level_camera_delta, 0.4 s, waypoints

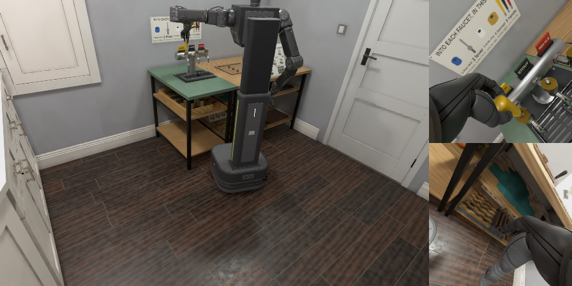R 522 855 1997, 20 98 -2, -40 10 91, 81, tips 13 -10 103, 18 89 104, 3 90 105, -11 90 102, -24 88 86. L -212 436 2217, 0 100 -2, 43 -2 -90, 23, tips 14 -21 104, 20 -57 105, 5 -57 105, -8 -34 55, -18 -33 49. Base. Camera 1515, 3 55 84, 100 -5 0

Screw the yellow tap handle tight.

R500500500t500500500i500500500m500500500r500500500l500500500 L497499499501604499483t501478492i498512497m500512496r500500497l501500497 B500500500
